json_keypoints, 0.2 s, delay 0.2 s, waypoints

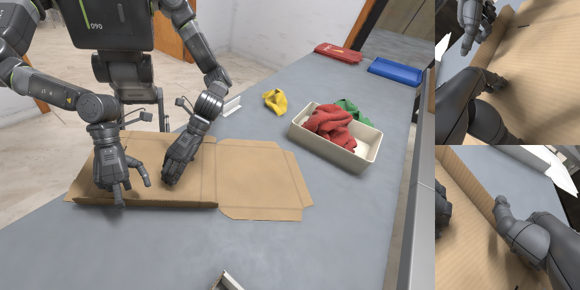R 586 65 30, -1 0 -100, 99 16 -1, 0, tips 74 86 69, 21 42 63, 4 92 113, -10 37 59, -24 37 54. L 517 210 15, 4 -2 -100, -64 76 -4, 96, tips 15 14 122, 21 -104 125, 5 -104 125, -13 -107 122, -28 -103 103. Base. Camera 933 202 526, -69 21 -69, 19 98 11
{"right": {"points": [587.5, 64.5, 150.2, 576.6, 63.2, 30.2, 596.4, 66.5, 30.1], "thumb": [73.5, 86.5, 68.6], "index": [20.9, 41.9, 63.5], "middle": [3.9, 92.3, 113.5], "ring": [-10.2, 37.5, 58.8], "little": [-23.7, 37.0, 54.3]}, "left": {"points": [512.4, 213.1, 134.4, 479.9, 254.6, 12.0, 554.6, 166.1, 17.1], "thumb": [15.1, 14.0, 122.4], "index": [20.9, -104.1, 124.8], "middle": [5.2, -104.2, 125.5], "ring": [-12.8, -106.6, 121.7], "little": [-28.2, -103.5, 102.7]}, "base": [0.0, 0.0, 0.000]}

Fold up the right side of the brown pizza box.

{"right": {"points": [561.7, 71.0, 143.9, 551.5, 69.7, 23.9, 571.2, 73.1, 23.9], "thumb": [73.6, 86.4, 68.6], "index": [20.9, 41.9, 63.4], "middle": [4.6, 83.8, 110.9], "ring": [-10.2, 37.5, 58.7], "little": [-23.8, 37.0, 54.2]}, "left": {"points": [513.0, 211.4, 115.5, 477.5, 253.1, -4.6, 549.0, 169.5, -4.4], "thumb": [16.1, 7.0, 124.4], "index": [20.9, -105.9, 124.5], "middle": [0.2, -113.2, 125.5], "ring": [-12.8, -106.4, 121.7], "little": [-28.6, -105.0, 102.3]}, "base": [0.1, 0.0, 0.000]}
